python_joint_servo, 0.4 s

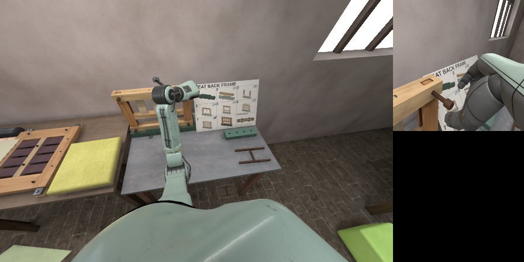R joints 29 36 114 -35 -95 56, 605 -416 398, 50 -32 -81, -16 -95 27, 37, tips 19 17 148, 19 95 150, 8 52 89, -14 49 79. Torso joints 668. Base. Head -40 50. Camera 89 -49 833, 49 -41 -77, -64 -77 0
arm.servo_j([0.503, 0.622, 1.996, -0.616, -1.657, 0.972])
arm.gripper.move(0.037)
arm.move_thumb(0.019, 0.017, 0.148)
arm.move_index(0.019, 0.095, 0.150)
arm.move_middle(0.008, 0.052, 0.089)
arm.move_ring(-0.014, 0.049, 0.079)
torso.move(0.668)
base.move(0.000, 0.000, 0.000)
head.move(-0.698, 0.872)

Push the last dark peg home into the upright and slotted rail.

arm.servo_j([0.579, 0.698, 1.964, -0.402, -1.686, 0.684])
arm.gripper.move(0.038)
arm.move_middle(0.007, 0.053, 0.090)
head.move(-0.696, 0.872)
